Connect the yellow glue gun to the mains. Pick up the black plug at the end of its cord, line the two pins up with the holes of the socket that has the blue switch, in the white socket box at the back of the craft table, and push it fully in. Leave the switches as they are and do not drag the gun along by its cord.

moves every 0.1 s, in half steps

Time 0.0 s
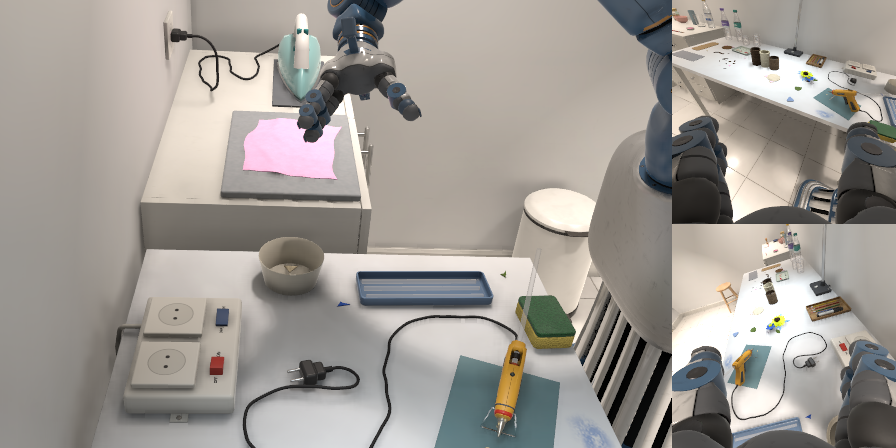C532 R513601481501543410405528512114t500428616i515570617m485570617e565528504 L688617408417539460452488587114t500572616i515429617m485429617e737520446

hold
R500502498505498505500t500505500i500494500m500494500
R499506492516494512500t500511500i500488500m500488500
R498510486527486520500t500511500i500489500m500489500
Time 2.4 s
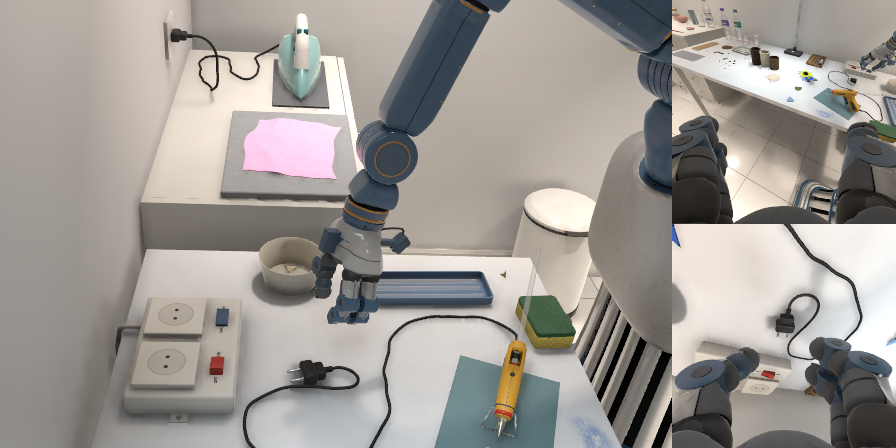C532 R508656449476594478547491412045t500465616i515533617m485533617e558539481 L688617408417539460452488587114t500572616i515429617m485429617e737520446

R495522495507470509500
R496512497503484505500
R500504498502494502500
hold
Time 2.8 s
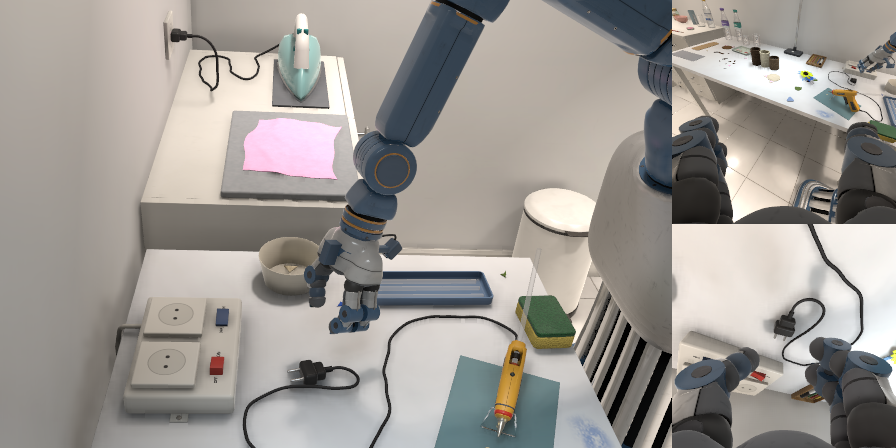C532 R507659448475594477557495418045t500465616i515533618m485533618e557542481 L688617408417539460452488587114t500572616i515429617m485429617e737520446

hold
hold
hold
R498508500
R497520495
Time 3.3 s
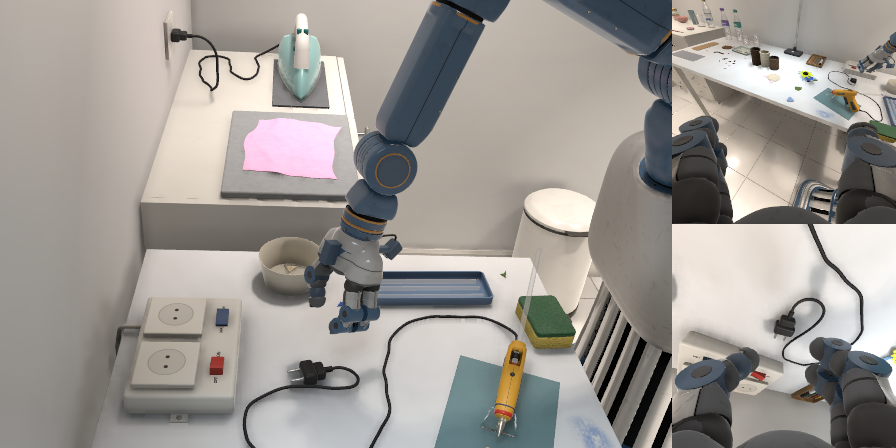C532 R507659448475594477557495418045t500465616i515533618m485533618e557543481 L688617408417539460452488587114t500572616i515429617m485429617e737520446

R493538491500504500500
R490550488500506500500
R490552488500506500500
R490550488
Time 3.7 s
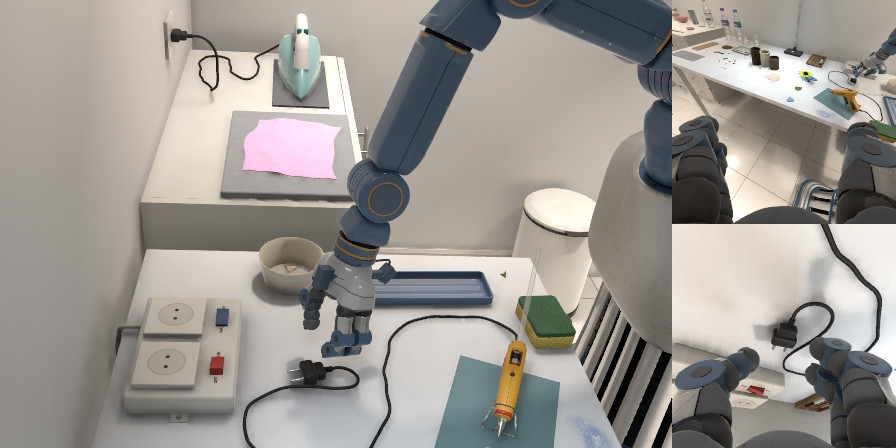C532 R505669446475594478554495416045t500465616i515533618m485533618e553551478 L688617408417539460452488587114t500572616i515429617m485429617e737520446

R491542491
R493534493
R493528495
R495522495
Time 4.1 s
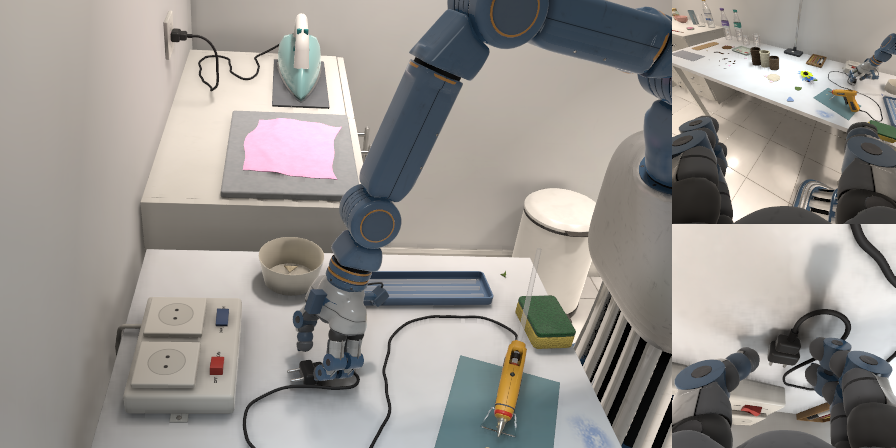C532 R503677444475594478553495416045t500465616i515533618m485533618e551559476 L688617408417539460452488587114t500572616i515429617m485429617e737520446

R497516495
R498510498
R498504500
R498500500
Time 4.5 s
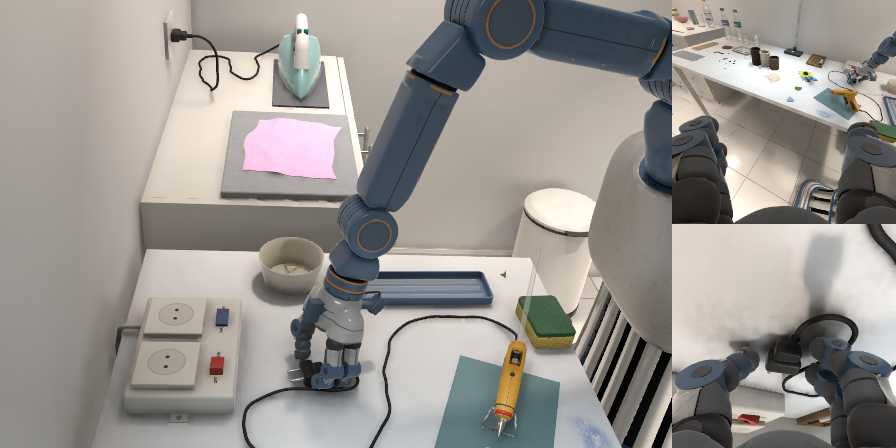C532 R503680444475594478553495416045t500465616i515533618m485533618e550562475 L688617408417539460452488587114t500572616i515429617m485429617e737520446

hold
hold
Rt500505500i500494500m500494500
Rt500511500i500488500m500488500
Rt500512500i500488500m500488500
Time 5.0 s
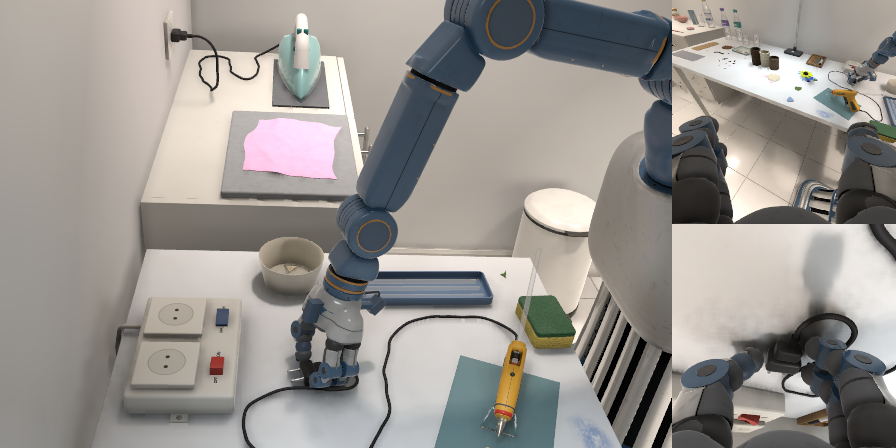C532 R503680444475594478554495416033t500471616i515527618m485527618e550562475 L688617408417539460452488587114t500572616i515429617m485429617e737520446

Rt500504499i500497499m500497499
Rt500512494i500489495m500489495
Rt500522487i500480490m500480490
Rt500527483i500476487m500476487
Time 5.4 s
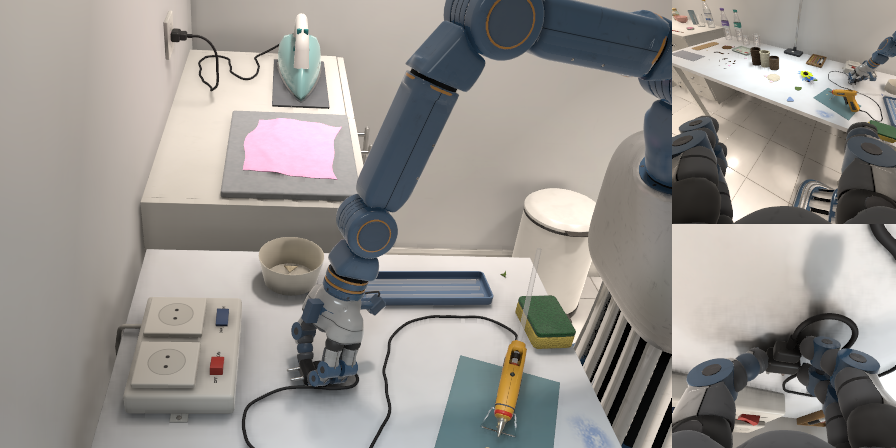C532 R503680444475594478554495416027t500474615i516524617m484524617e550562475 L688617408417539460452488587114t500572616i515429617m485429617e737520446

hold
Rt500525484
Rm502476486
R502496500
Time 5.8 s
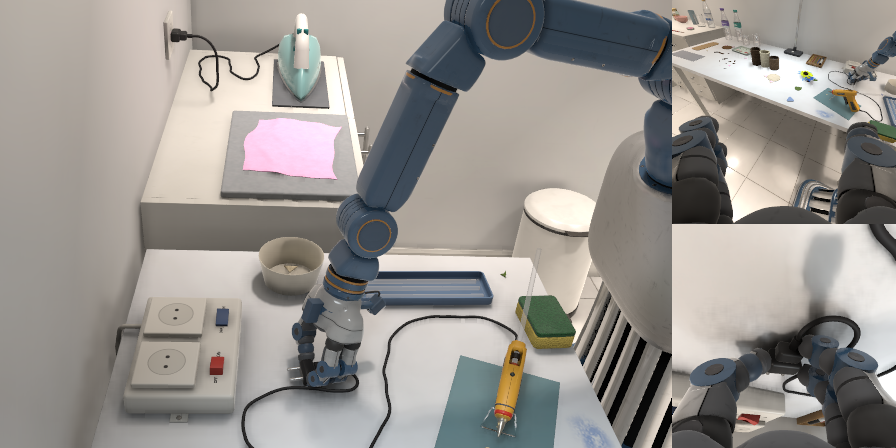C532 R503680444475594478554495416024t500477615i517522617m483525618e550562475 L688617408417539460452488587114t500572616i515429617m485429617e737520446

R502490500
R500480500
R500468500
R500458500
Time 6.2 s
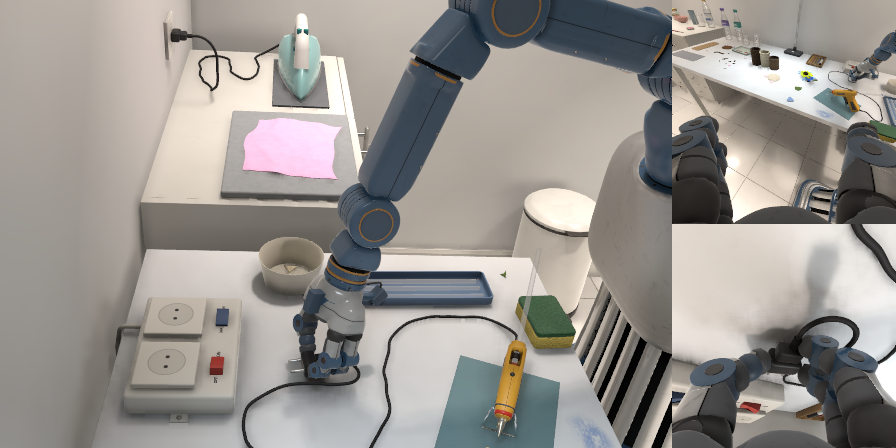C532 R503676443475594478553495416024t500477615i517522617m483525618e551558475 L688617408417539460452488587114t500572616i515429617m485429617e737520446

R500448502
R500452502
R500464500
R500478500
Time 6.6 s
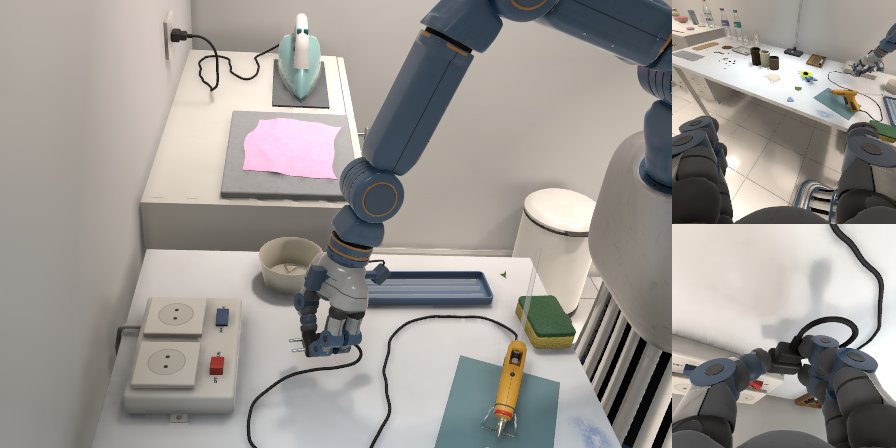C532 R503665443474594478554495416024t500477615i517522617m483525618e554550476 L688617408417539460452488587114t500572616i515429617m485429617e737520446

hold
hold
hold
R500492502496512499500
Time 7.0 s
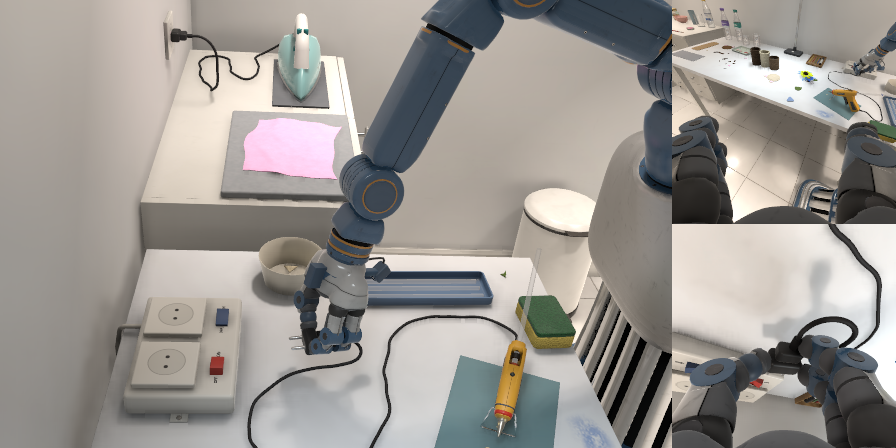C532 R503665444474594478553495415024t500477615i517522617m483525618e554549476 L688617408417539460452488587114t500572616i515429617m485429617e737520446

R498486502490528501500
R496480501486542500500
R493476503482550499500
R486474502478558501500
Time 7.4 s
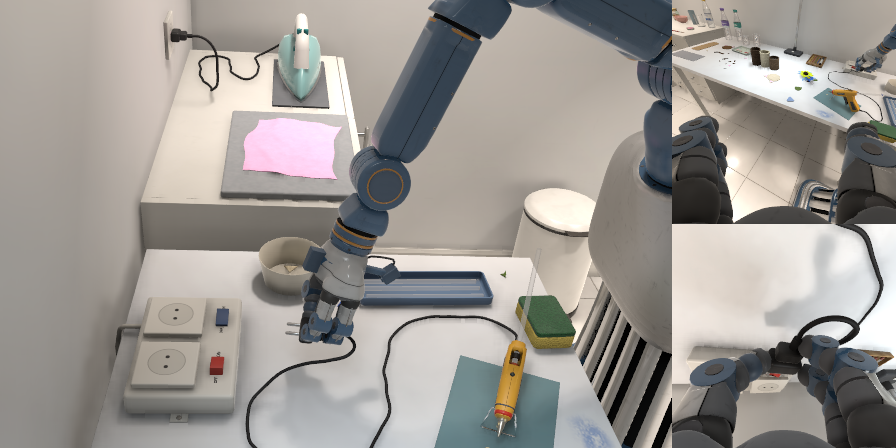C532 R502660444467591477522484404024t500477615i517522617m483525618e556546476 L688617408417539460452488587114t500572616i515429617m485429617e737520446

R481474505476562501500
R479476507475564503500
R473478508475564503500
R469482508473562504500
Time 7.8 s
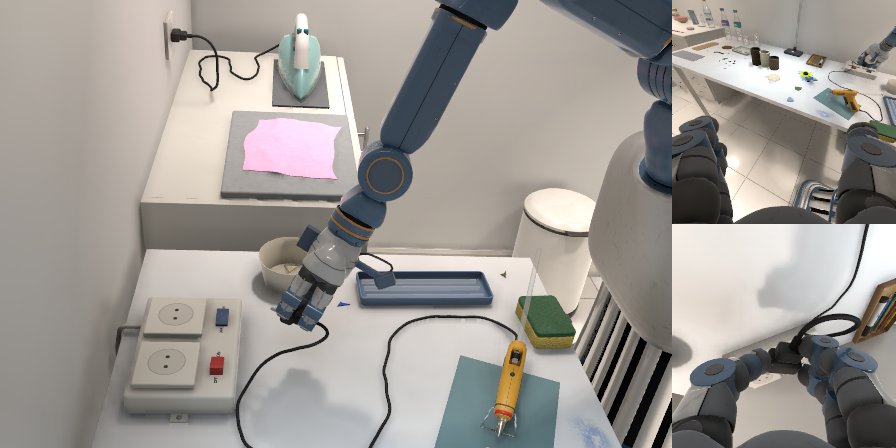C532 R496655445455587479475465410024t500477615i517522617m483525618e557543477 L688617408417539460452488587114t500572616i515429617m485429617e737520446

R466484509471562506500
R464486513469562506500e490508525
R460488512469560508500e488514527
R458490514468558510500e486518524
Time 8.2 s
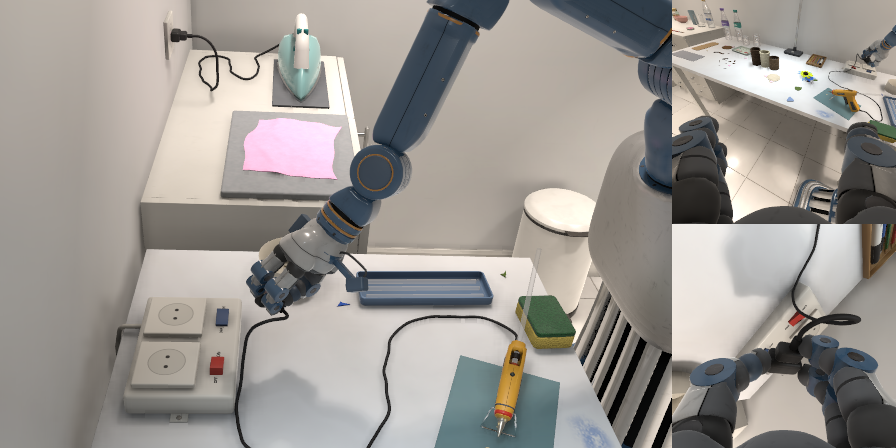C532 R488652448442580483442445441024t500477615i517522617m483525618e556545481 L688617408417539460452488587114t500572616i515429617m485429617e737520446

R456492512466558511500e484524524
R456492514464558511500e484528524
R454494514464556513500e485532522
R454496514464556515500e483538520
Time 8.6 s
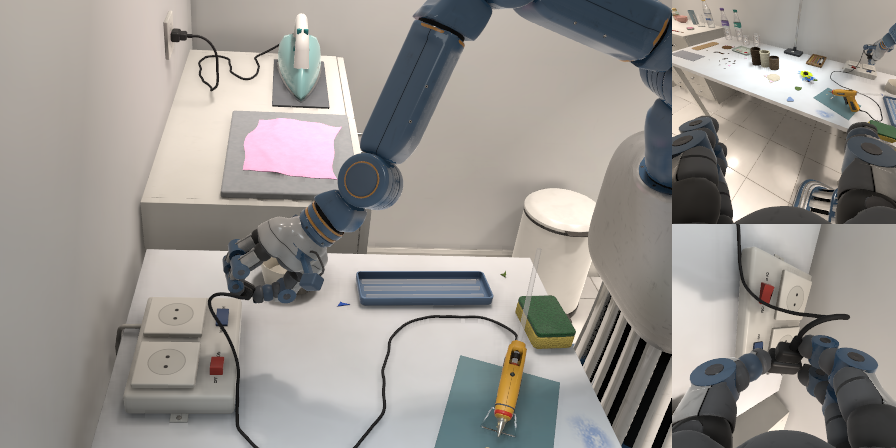C532 R478651450429570491431429487024t500477615i517522617m483525618e552550485 L688617408417539460452488587114t500572616i515429617m485429617e737520446

R454500514461554517500
R454502514459552518500
R454502514459550518500
R454502514459550520500
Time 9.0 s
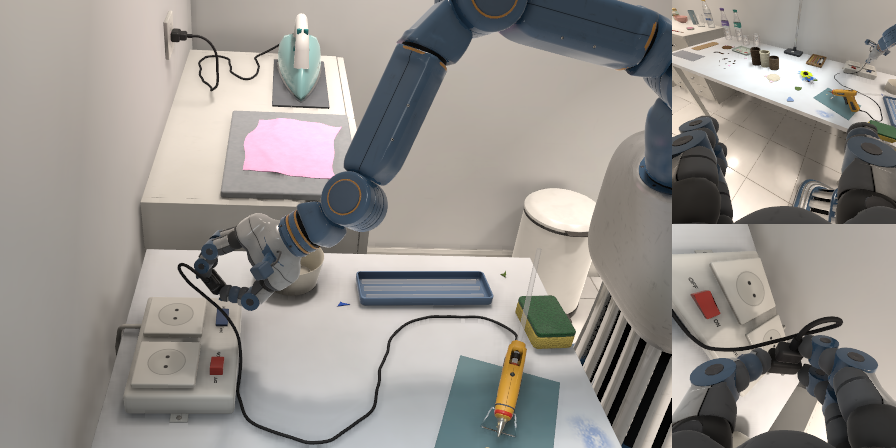C532 R467651454420559502445425536024t500477615i517522617m483525618e549560489 L688617408417539460452488587114t500572616i515429617m485429617e737520446

R456504512456548524500
R458508510456546526500
R460510510454544526500
R464510509454540528500
